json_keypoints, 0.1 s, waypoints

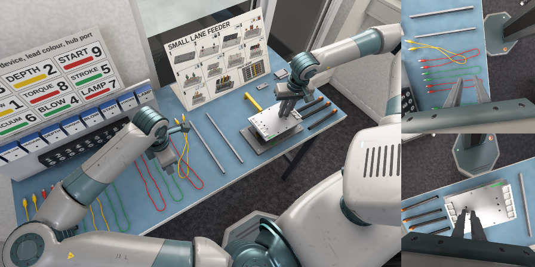R 449 -247 969, 0 0 -100, 44 90 0, 15. L 450 277 1039, 0 0 -100, -100 0 0, 32. Base. Camera 96 315 1775, 47 -23 -85, -50 -87 -4
{"right": {"points": [448.7, -246.8, 1088.9, 441.3, -262.2, 968.9, 456.8, -231.0, 968.9]}, "left": {"points": [449.8, 277.1, 1159.2, 423.9, 276.8, 1039.2, 475.7, 277.1, 1039.3]}, "base": [0.0, 0.0, 0.000]}

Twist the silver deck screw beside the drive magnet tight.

{"right": {"points": [448.7, -247.6, 1088.7, 450.4, -264.7, 968.7, 447.2, -230.0, 968.8]}, "left": {"points": [450.1, 276.4, 1158.7, 423.8, 276.1, 1038.7, 476.6, 276.4, 1038.7]}, "base": [0.7, 0.7, 0.000]}
